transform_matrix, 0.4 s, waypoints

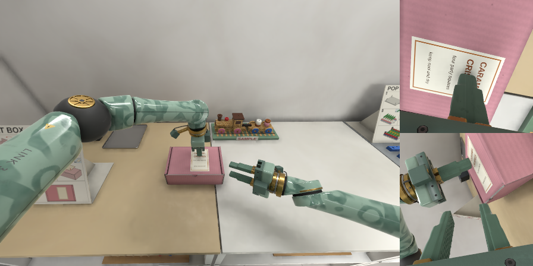R 459 -96 922, 45 87 -20, -18 -13 -98, 34. L 568 27 878, 1 -5 -100, 100 6 1, 0. Base. Head 3 41. Camera 164 4 1347, 75 4 -66, 5 -100 0
right matrix: 0.877 -0.182 0.445 0.459 -0.470 -0.126 0.874 -0.096 -0.103 -0.975 -0.196 0.922; gripper: 0.034
left matrix: -0.056 0.998 0.010 0.568 0.997 0.056 -0.054 0.027 -0.055 0.007 -0.998 0.878; gripper: 0.000
base: 0.000 0.000 0.000
head: 0.052 0.721

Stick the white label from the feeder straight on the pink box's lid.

right matrix: 0.811 -0.205 0.547 0.467 -0.584 -0.255 0.771 -0.166 -0.019 -0.945 -0.326 0.959; gripper: 0.043
left matrix: -0.056 0.998 0.007 0.551 0.997 0.056 -0.055 0.027 -0.056 0.004 -0.998 0.861
